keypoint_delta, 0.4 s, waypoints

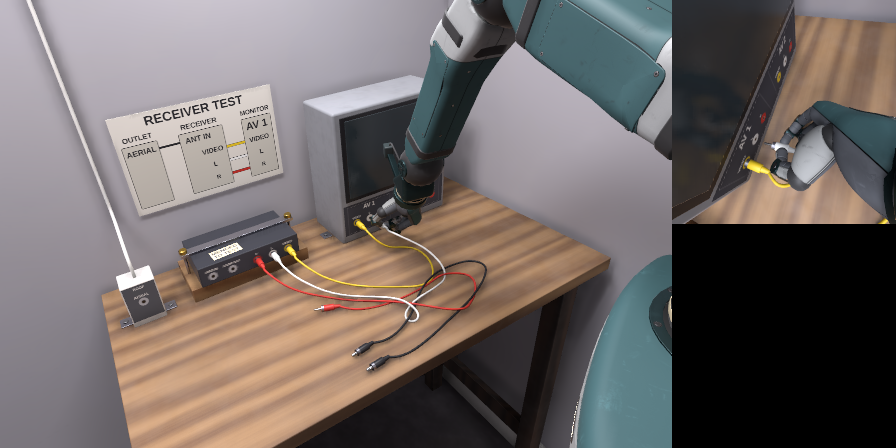R 50 529 847, -71 65 26, 69 60 40, 1, tips 17 35 106, 19 56 108, 6 45 62. Camera 568, -4 52 86, 100 8 0

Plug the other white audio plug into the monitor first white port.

R498501500502501506496496502t502508496i502491494m500500499
